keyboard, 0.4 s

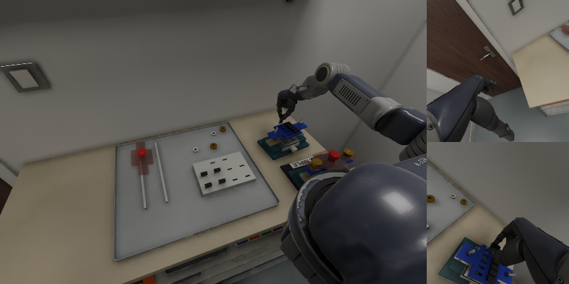R 270 453 620, -1 100 0, -42 0 91, 0, tips 15 36 124, 17 57 125, 7 45 63, -10 43 56, -22 42 51. L -562 260 -60, 0 100 0, 56 0 -83, 96, tips 15 12 123, 21 -106 124, 4 -106 125, -13 -107 122, -28 -104 102. Base. Head -34 44. Camera 606, 0 70 72, 100 0 0

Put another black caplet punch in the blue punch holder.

R> d5 f15 w3 x1
